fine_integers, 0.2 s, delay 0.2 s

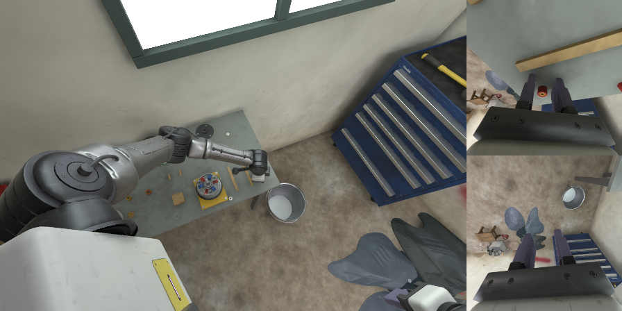R 400 -231 429, 0 0 -100, 17 99 0, 35. L 468 223 18, 10 -10 -99, 70 72 0, 30. Base. Head 54 65. Camera 195 49 898, 24 34 -91, 81 -58 0
39967,-23054,42871,2597,31264,69,3512,46849,22287,1756,11279,27893,-799,3025,0,0,0,9497,11362

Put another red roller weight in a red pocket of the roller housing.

39984,-23019,42839,2596,31264,77,3512,46855,22310,1603,11276,27887,-782,1525,-4,11,0,9491,11362
